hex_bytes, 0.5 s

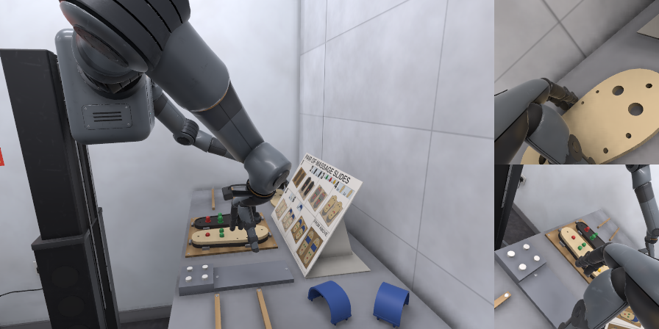R -16 323 613, 0 100 0, -38 0 92, 96, tips 17 -13 122, 29 107 123, 6 107 125, -13 40 67. L 141 463 1267, 1 100 1, -99 1 -12, 96, tips 17 12 122, 29 -106 124, 6 -107 125, -13 -40 67. Base. Camera 479, -1 23 97, 100 3 0

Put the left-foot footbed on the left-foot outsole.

80080080080080080000080080080080080080080080080080080080080A8018108008008000008008008008008008008007FF7F2800800800800800800
